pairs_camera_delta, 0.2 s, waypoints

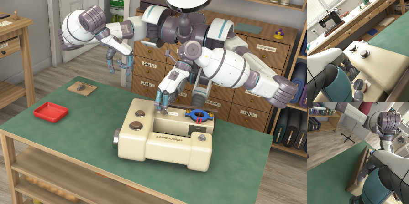R -142 -132 1481, -9 85 51, 99 15 -9, 26, tips 21 26 153, 22 90 154, 9 54 93. L 48 23 1421, -9 86 50, 52 -38 76, 24, tips 24 -28 133, 25 -89 135, 8 -54 92. Base. Camera 874, 8 -85 -52

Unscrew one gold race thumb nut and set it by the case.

R: position x=+0 y=+0 z=+0 rotation rx=-0.1 ry=+0.3 rz=+0.5 grip=+1 thumb thumb_x=+0 thumb_y=+0 thumb_z=+0 index index_x=+0 index_y=-1 index_z=+0 middle middle_x=+0 middle_y=+0 middle_z=+1 | L: position x=+2 y=-26 z=-15 rotation rx=+0.0 ry=+0.5 rz=+0.3 thumb thumb_x=+0 thumb_y=+0 thumb_z=+0 index index_x=+0 index_y=+0 index_z=+0 middle middle_x=+0 middle_y=+0 middle_z=-1 | base forward=+0 left=+0 turn_left=+0.0
